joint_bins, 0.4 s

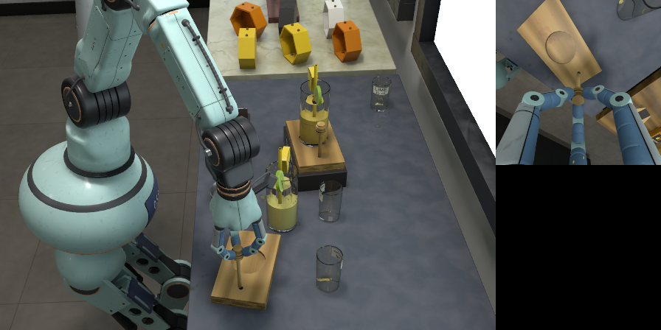R joints 53 20 105 9 51 20, 279 -368 137, 0 1 -100, 21 -98 -1, 15, tips 0 -16 145, 13 8 145, -14 8 145. Torso joints 272. Base. Camera 306 -1176 997, 0 78 -63, 100 -3 -4

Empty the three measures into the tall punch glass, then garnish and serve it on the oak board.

127 129 128 128 127 129 1 128 128 128 128 128 128 128 128 128 128 128 128 128
